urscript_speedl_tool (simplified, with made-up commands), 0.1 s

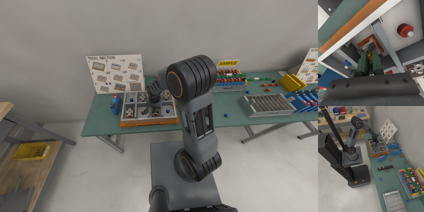R -26 625 407, 1 100 -1, -94 1 33, 12. Base. Head -5 56. Camera 718, 0 83 56, 100 0 0

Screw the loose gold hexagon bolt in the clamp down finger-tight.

speedl(in_tool([0.000, 0.000, 0.000, -0.01, 0.02, 1.62]), a=5)
rq_move(255)
set_base([0.000, 0.000, 0.00])
set_head([0.00, 0.00])
